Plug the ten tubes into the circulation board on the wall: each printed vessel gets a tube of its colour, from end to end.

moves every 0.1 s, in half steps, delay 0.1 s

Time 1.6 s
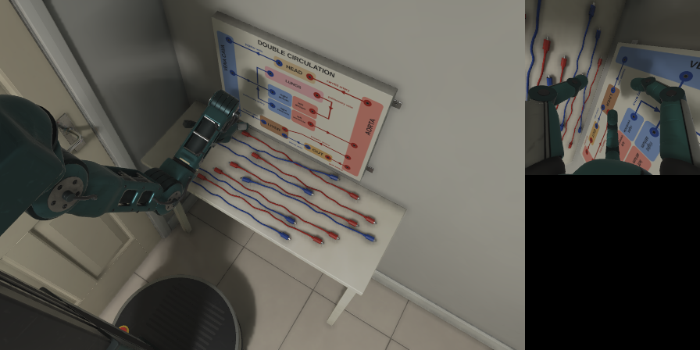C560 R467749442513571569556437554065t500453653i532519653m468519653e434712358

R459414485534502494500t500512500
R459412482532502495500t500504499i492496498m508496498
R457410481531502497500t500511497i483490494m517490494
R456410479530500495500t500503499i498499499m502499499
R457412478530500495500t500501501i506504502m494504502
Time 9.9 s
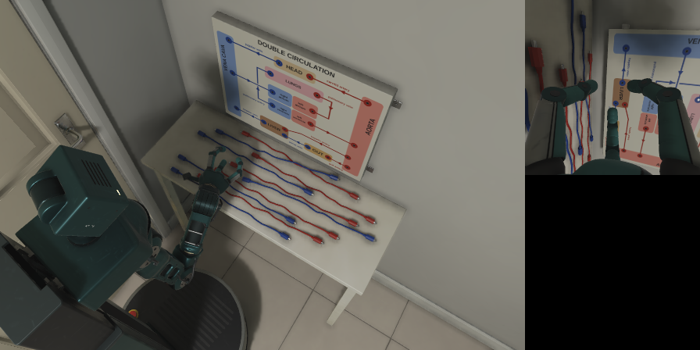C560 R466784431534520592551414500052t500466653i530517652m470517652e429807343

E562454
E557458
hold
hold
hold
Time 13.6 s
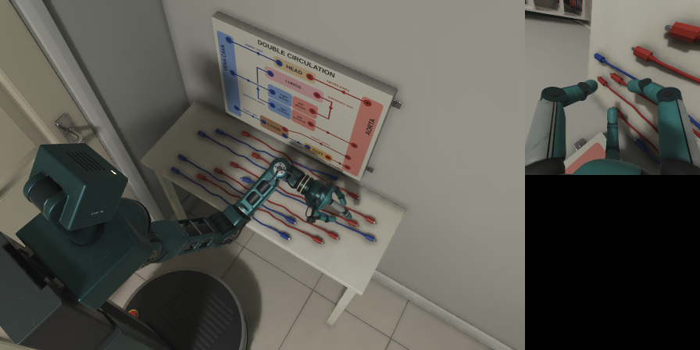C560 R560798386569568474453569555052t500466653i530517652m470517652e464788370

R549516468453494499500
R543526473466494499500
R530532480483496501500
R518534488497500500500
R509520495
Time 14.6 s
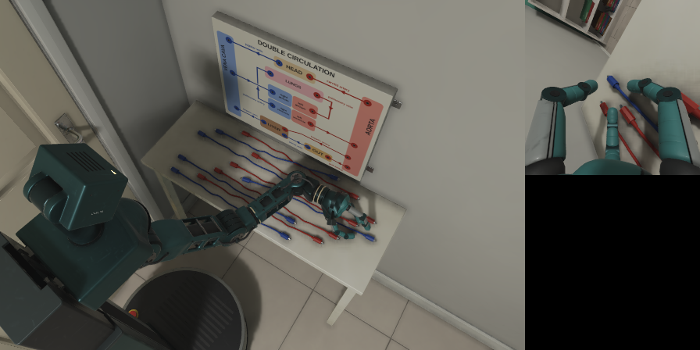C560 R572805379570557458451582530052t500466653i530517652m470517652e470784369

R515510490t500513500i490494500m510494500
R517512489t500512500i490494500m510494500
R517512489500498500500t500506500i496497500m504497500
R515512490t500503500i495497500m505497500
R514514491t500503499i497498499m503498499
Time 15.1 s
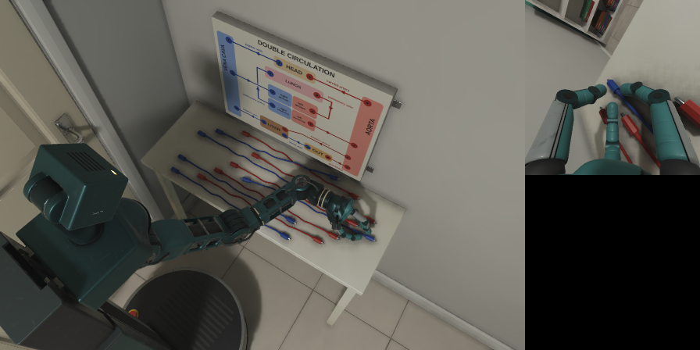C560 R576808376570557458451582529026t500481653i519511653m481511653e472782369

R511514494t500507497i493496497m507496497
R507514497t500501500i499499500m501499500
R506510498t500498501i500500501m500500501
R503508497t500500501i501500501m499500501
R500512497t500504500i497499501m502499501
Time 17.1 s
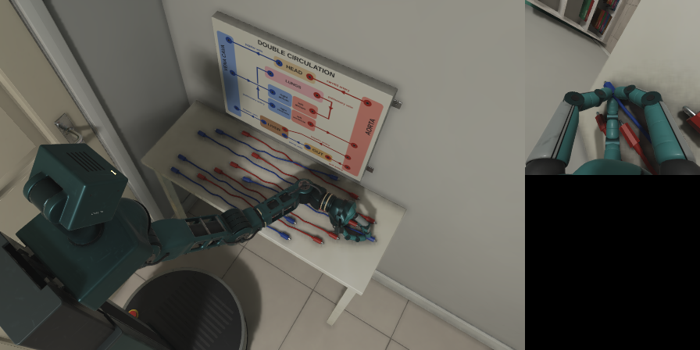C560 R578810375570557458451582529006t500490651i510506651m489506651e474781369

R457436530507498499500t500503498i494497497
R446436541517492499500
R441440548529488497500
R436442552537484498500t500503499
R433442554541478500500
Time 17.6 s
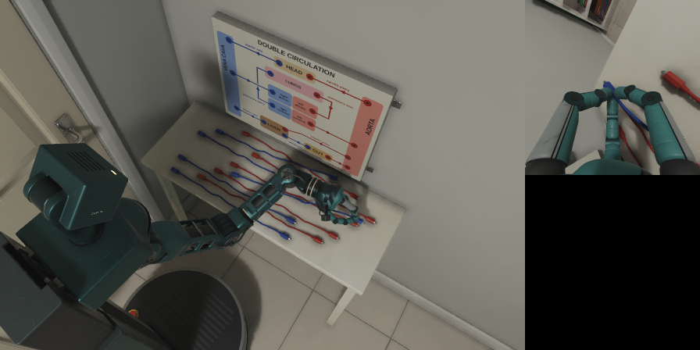C560 R563793387574563477448575541006t500491651i510506651m489506652e463790368

R432442555541474500500
R430442554544472500500
R430444554544470500500
R431444551542470502500
R429446550541468503500
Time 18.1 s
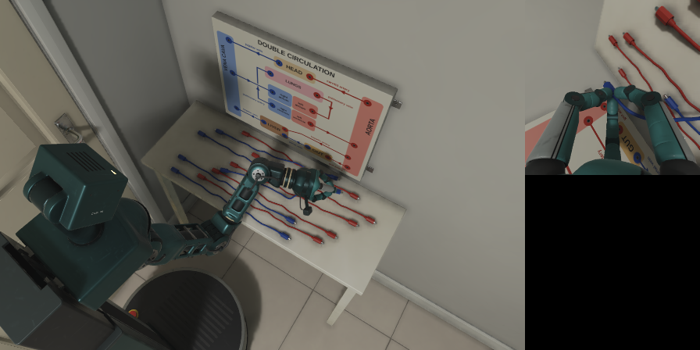C560 R546780401574565518437558551006t500491651i510506651m489506652e456794366

R429446550541466503500
R431448548541464503500
R430446547538462503500
R427446546537462504500
R427446546535462505500
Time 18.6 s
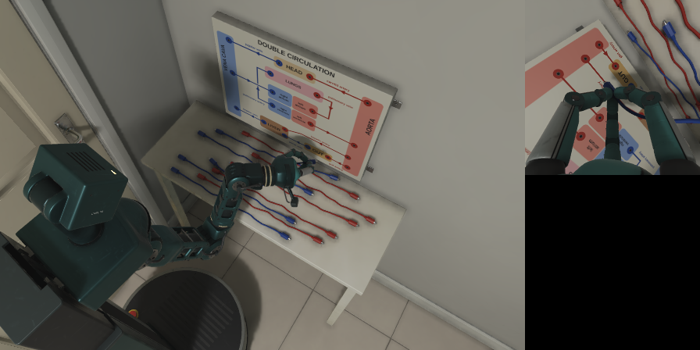C560 R524763417557549566418536544006t500491651i510506651m489506652e452797363

R427444546535460505500
R427444544535460505500
R427444544533460506500
R426444545532460508500
R428446548530460509500
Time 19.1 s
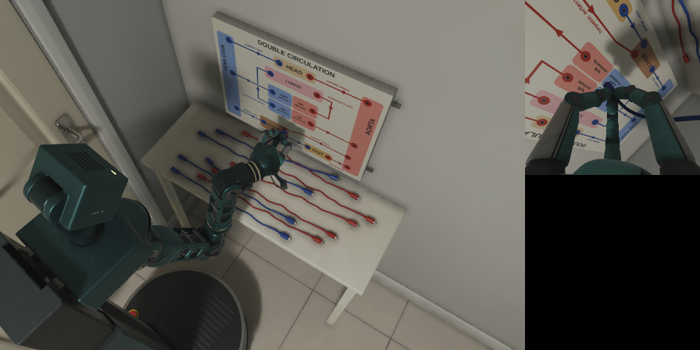C560 R503747430525526593404521520006t500491651i510506651m489506652e453797363

R435450550528460509500
R459462554522468505500
R484478557517478505500
R506494549
R518506535500498500500
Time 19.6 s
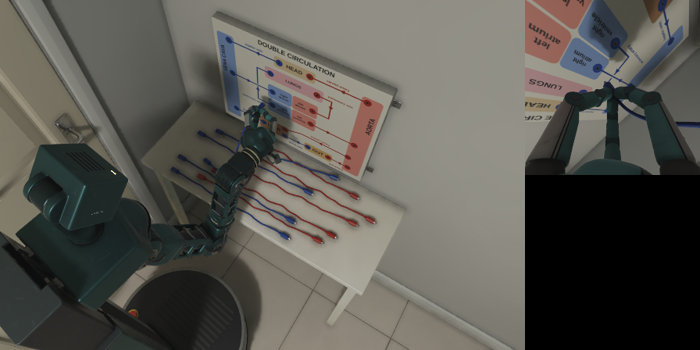C560 R494739444501510600401514499006t500491651i510506651m489506652e455795366

R515506519
hold
hold
hold
hold
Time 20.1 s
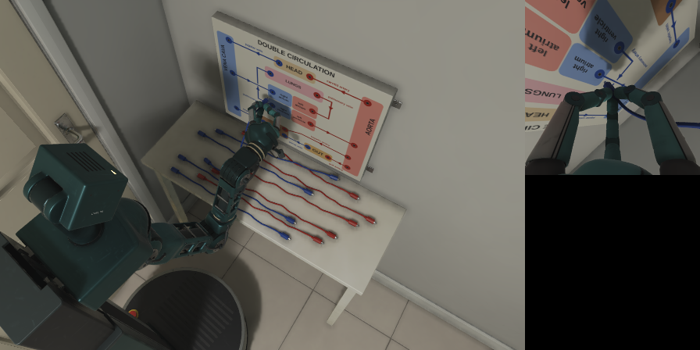C560 R496739447501510599401515499006t500491651i510506651m489506652e455794367

R505500506498500501500
R513500513
R514498517498498501500
R513498516497498503500
R510498515498500501500
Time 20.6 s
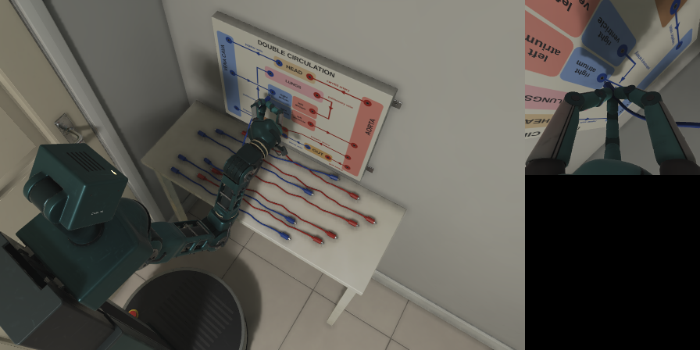C560 R498739450500512599401513498006t500491651i510506651m489506652e457792369

R506500513
R504500512
R506500511
R508500509
R508502509
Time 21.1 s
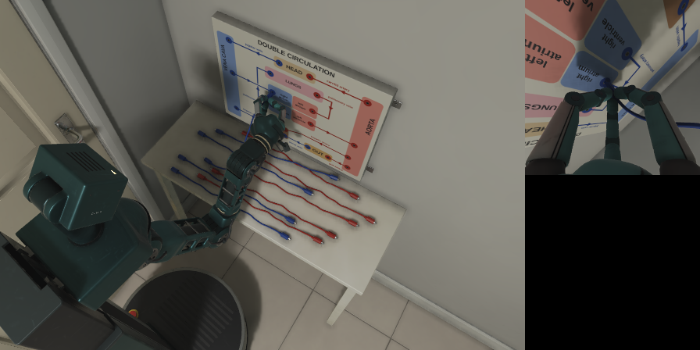C560 R500739453500512599401514498006t500491651i510506651m489506652e458791370

R507504512
R509506514
R510506515
R511508517
R512508521
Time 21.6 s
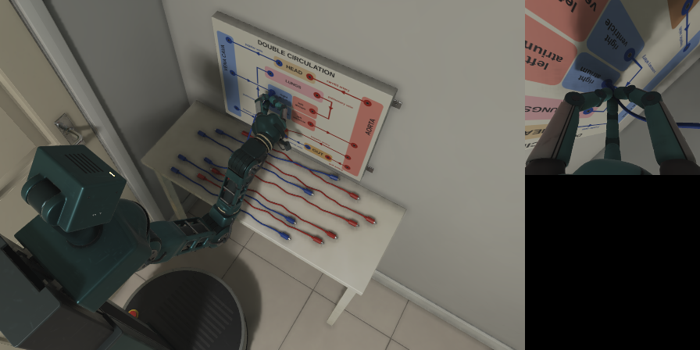C560 R500739454500512599401514498005t500491651i510506651m490506651e458790371

R512508521
R511508520
R515510521
R515510521
hold
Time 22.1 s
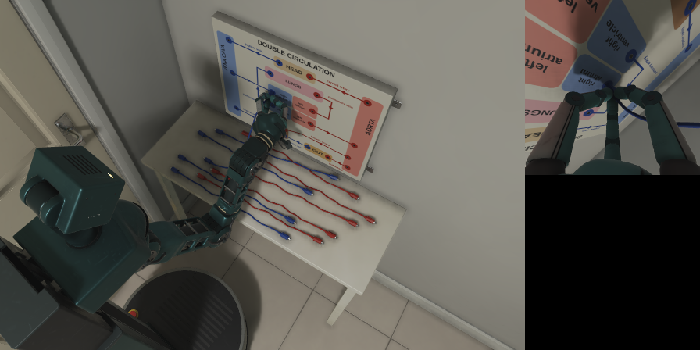C560 R501739455499511599401514498005t500491651i510506651m489506651e458790371

R509508514
R505504506
R500502500
R496500495
R496500495i495497498
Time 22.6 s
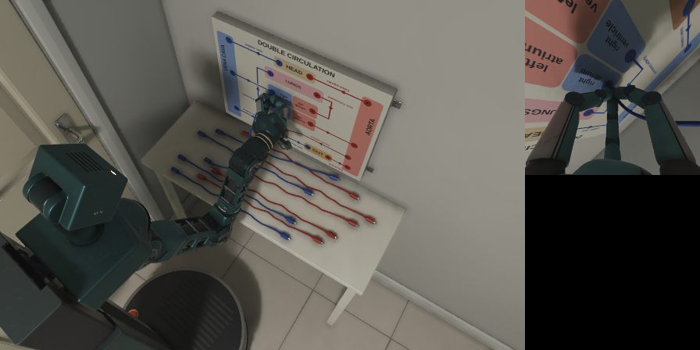C560 R501739454500512599401514498005t500491651i510506651m489506651e458790371

hold
Rm506497497
Rt500504498i494496497m507496497
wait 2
R499498498t500502499i495497497m505497497
Rt500495500i501501499m500500499
Rt500488501i507504500m493504500
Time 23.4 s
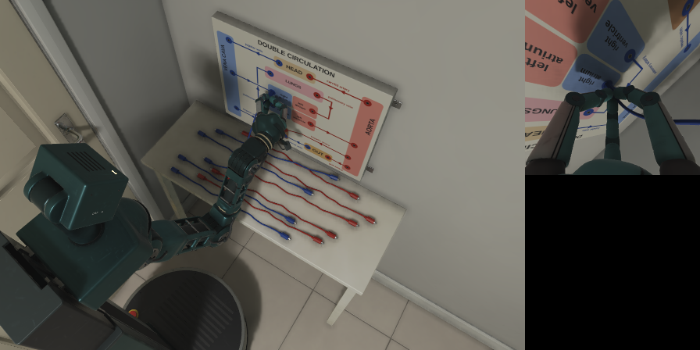C560 R501739454500512599401513499004t500492651i510506652m490506652e458790371

Rt500487502i509505501m491505501
R502500496t500491501i509505501m492505501
R505500493i505503501
R510498484
R514494470
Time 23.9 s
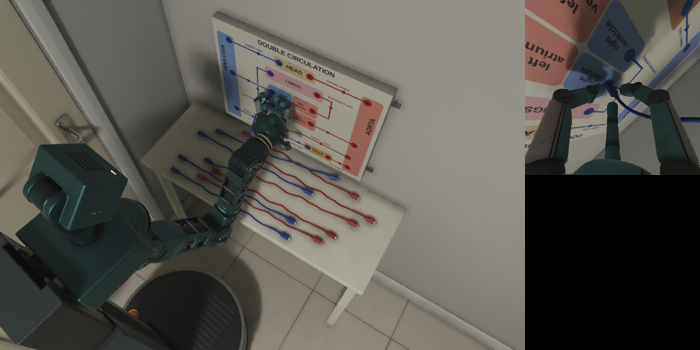C560 R501739453500512599401513498028t500478652i519511652m481511652e458790371

R514494447
R507494430
R499492416501498507500
R492492411505494519500t500497500i503502500m497501500
R484494426509490536500t500493500i506503500m494503500
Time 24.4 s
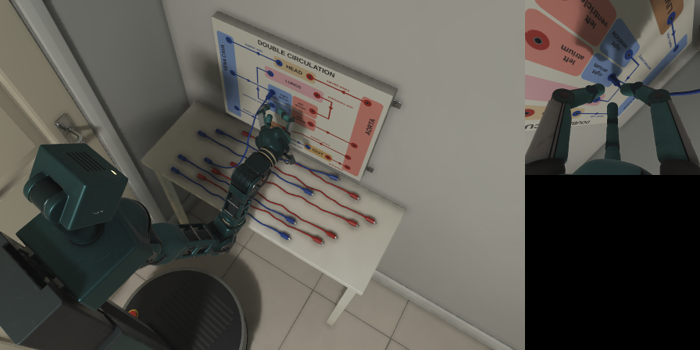C560 R503738438500512599401511498029t500478652i520511652m480511652e462792363

R476498448512486550500
R471498461513484557500
R469500468511484558500
R469500471508486558500
R467502472507486559500
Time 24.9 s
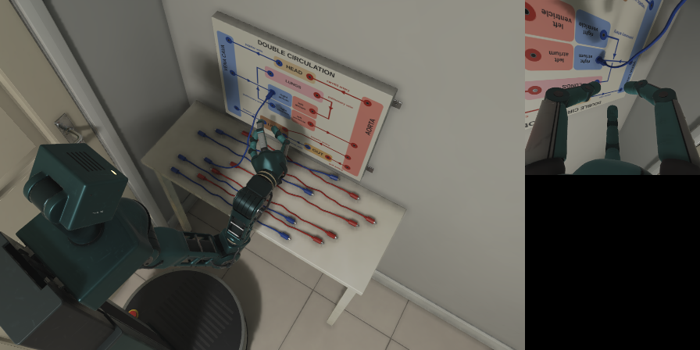C560 R495736423485496599408464485042t500471652i525515652m475515652e465793353

R465504477507486559500
R465506479505486557500
R465506482503486557500
R465506485503486557500
R463508486501486558500
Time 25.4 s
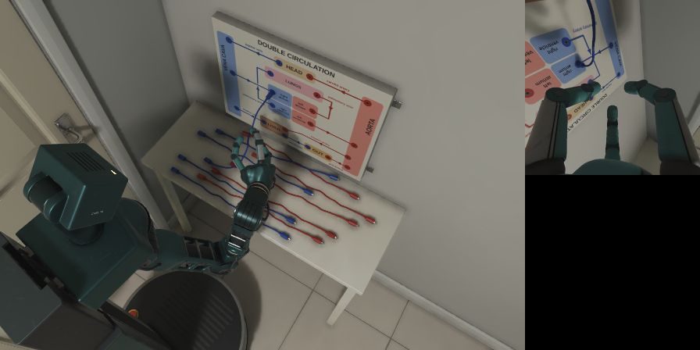C560 R487737417480483596438426474042t500471652i525515652m475515652e464795349

R463510489501486558500
R462512492500486560500
R464516493497486559500
R463518496495486558500
R463518499493488558500
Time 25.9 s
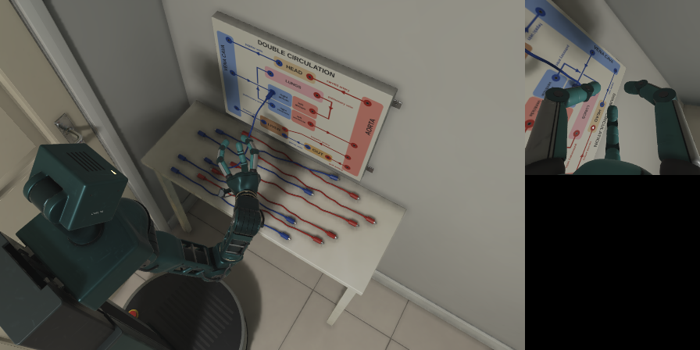C560 R477740414481471594490406469042t500471652i525515652m475515653e458799346

R464520501493488558500
R464522501490488557500
R466524502487488557500
R465526505485488558500
R465528505484488557500
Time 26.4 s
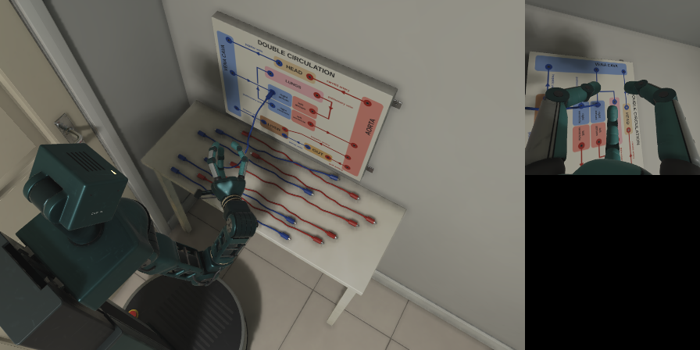C560 R467746414487471595543412479042t500471652i525515652m475515653e449803344

R465530505480488555500
R467532507476490553500
R469532507473492553500
R469534507470492552500
R471538508466494551500
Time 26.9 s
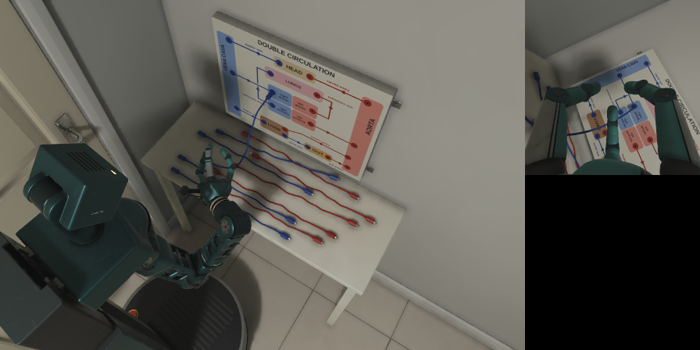C560 R457755416491486599585448501042t500471652i525515652m475515653e439805342

R472540510464496547500
R475540510464498547500
R479542512463498546500
R483542514460498546500
R486542514458500544500
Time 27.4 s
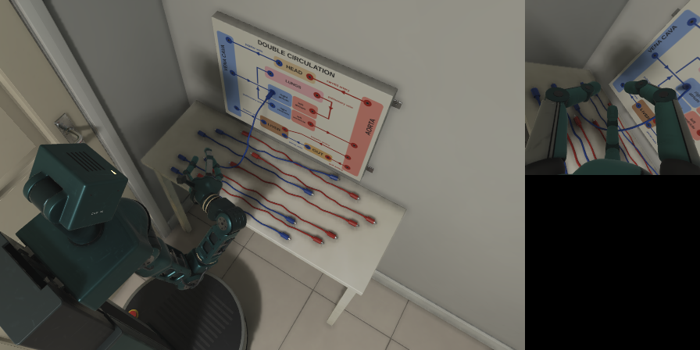C560 R450767419488515598599492514042t500471652i525515652m475515653e437806343

R487544516457502542500
R490544516456502541500
R494544518456502541500
R498544520456504541500
R498546520455506539500
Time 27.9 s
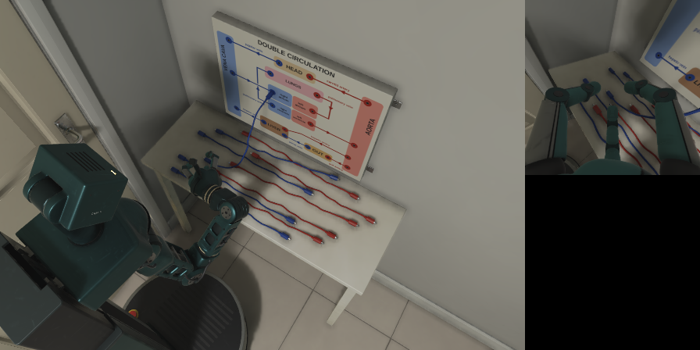C560 R447778423478543588595531508042t500471652i525515652m475515653e439805346

R499544521455506539500
R502546522455506539500
R506546523453506538500
R510546525453508538500
R513544526456508538500
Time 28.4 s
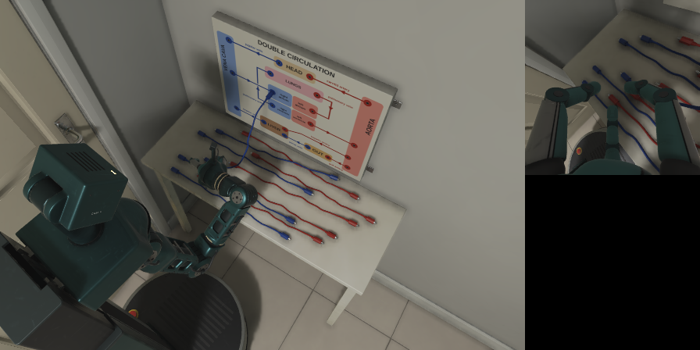C560 R447791428462566565577562483042t500471652i525515652m475515653e443803352

R516544526459510536500
R520542530466508528500
R523536535477506519500
R525526537
R521516532
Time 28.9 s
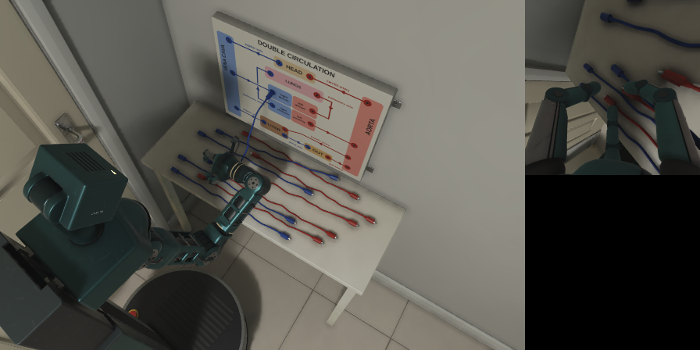C560 R451803435445571544555571455042t500471652i525515652m475515652e449799360

R512508518503500497500
hold
hold
hold
R494504508
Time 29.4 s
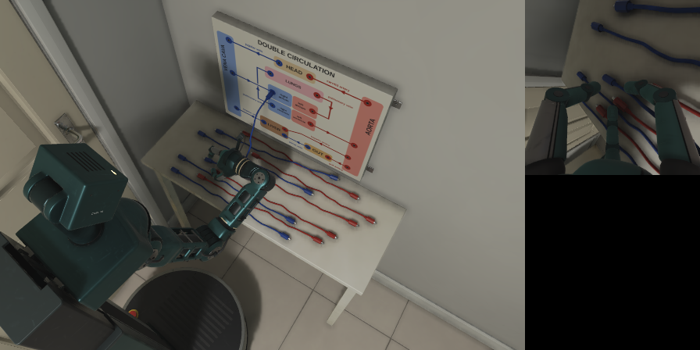C560 R454805440445570545554571455042t500471652i525515652m475515652e451798362

R487510516499498498500t500502500i498499500m502499500
R484512518t500504500i496497500m504497500
R485514517499498498500t500504500
R487518513500498500500i497498499m501499500
R490518510t500505498i493496497m505497498
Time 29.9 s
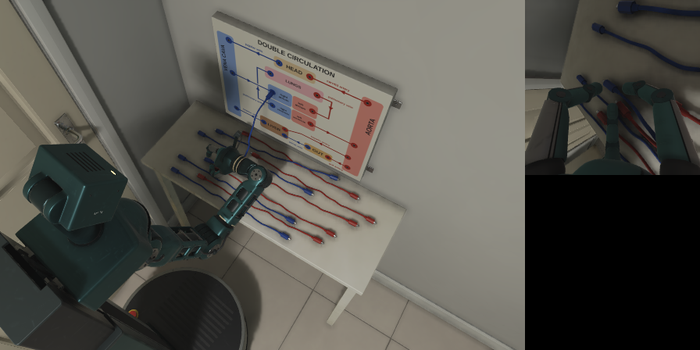C560 R451807443445571544556570456033t500474652i522513653m480511651e450797364

R493518508t500506498i492495497m504497499
R497518505
Rt500497502i504502502m492504504
Rt500496502m490506504
Rm493504502
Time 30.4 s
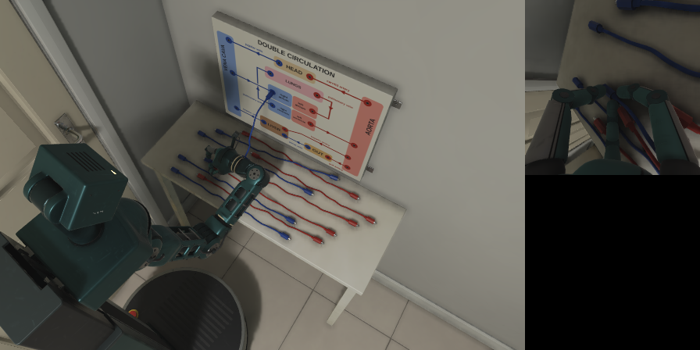C560 R450811445445571543556570456021t500479651i515509650m485509650e449798364

Ri504502501
Ri503502501m496502501
Rt500503500i500500501m500500501
R497504500t500505500i498499501m502499501
R494508499t500505500i497498501
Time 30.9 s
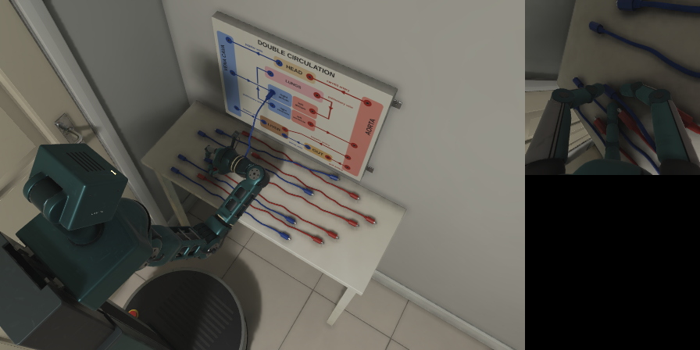C560 R450810445445571544556571456026t500479652i518511652m481511652e449798364

R493510501t500501500i499500500
R493510501t500503499i496498499m503498499
R493512501t500505498i495497498m505497498
R496514501
R497512500t500503499i497498499
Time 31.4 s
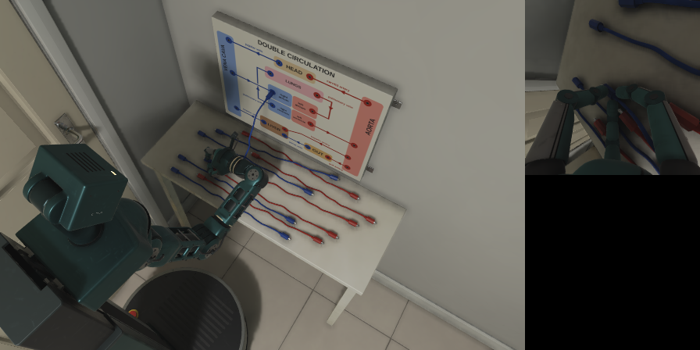C560 R448811445445571544556571456012t500485651i512507650m488507649e448798364

Rt500502499
hold
Rm501499500
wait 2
R506490495
R512470490
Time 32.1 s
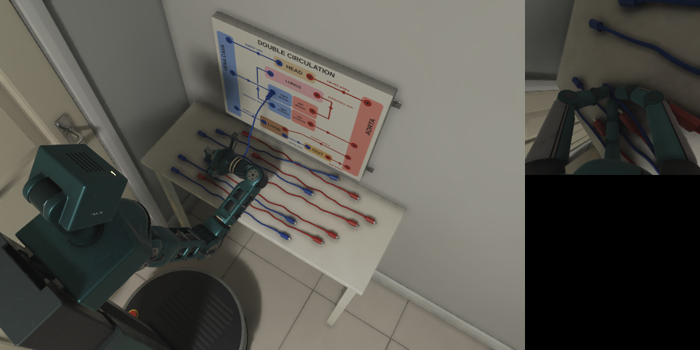C560 R448811445445571544556571456011t500485651i511507650m488507650e448798364

R519448485501502494500t500501500i499500500m501500500
R515440480503504487500t500499501i501501501m499501501
R500446487504510479500
R484456500506516472500
R481460508506522472500t500501500i499500500m501500500
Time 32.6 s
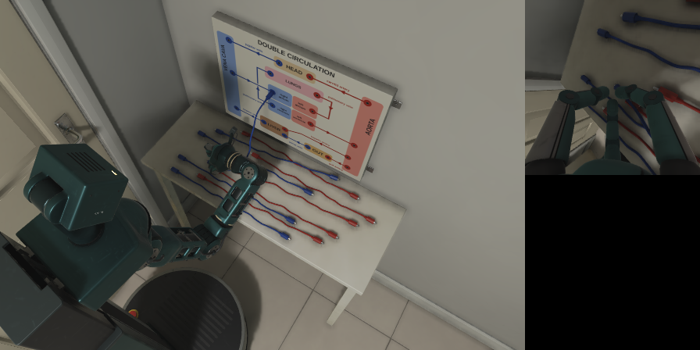C560 R451799441456576548561564454012t500485651i512507651m487507651e449798363

R486460511507524474500t500499502i501501502m499501502
R493474508505516483500t500502502i499499502m501499502
Rt500503501i498499501m502499501
Rt500505500i496498500m504498500
R500500500500500500500t500506500i495497500m504497500
